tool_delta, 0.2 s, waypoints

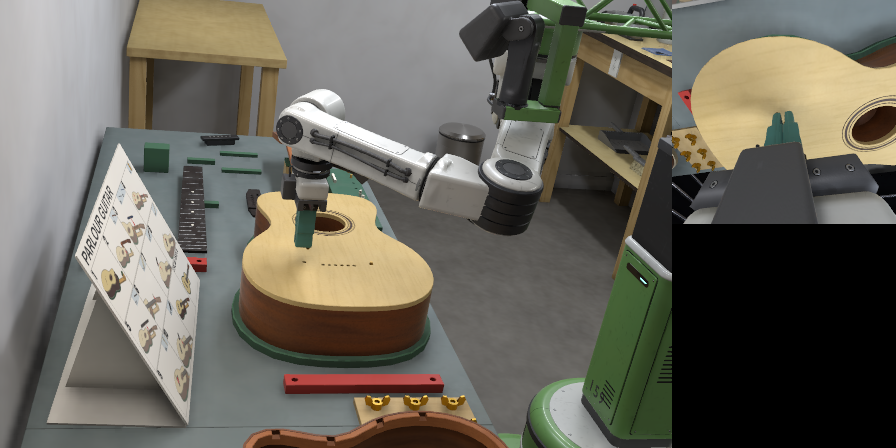R 18 614 1281, 0 100 0, -17 0 99, 4. Base. Camera 1624, 5 41 91, 99 -12 0

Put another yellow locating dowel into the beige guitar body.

R504489500500501502496 B500500500
